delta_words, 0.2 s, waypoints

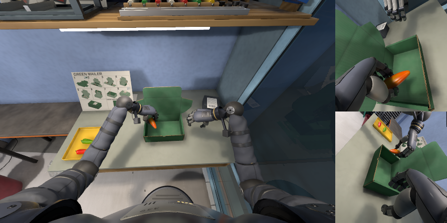R 162 540 351, -5 98 19, -97 -9 21, 50, tips 15 14 124, 21 79 125, 4 80 125, -13 80 122, -27 82 109. L -99 566 394, 0 100 0, -87 0 -48, 20, tips 16 -29 124, 21 -65 125, 4 -64 125, -13 -59 121, -27 -61 109. Base. Head 0 50. Camera 704, 0 77 64, 100 0 0

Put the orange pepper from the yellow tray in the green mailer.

R open 1t500500500i500500500m500500500r500500500l500499500 L right 53 away 3 cw 7 close 15t500492498i500505499m500505499r500500500l500500500 B500500500
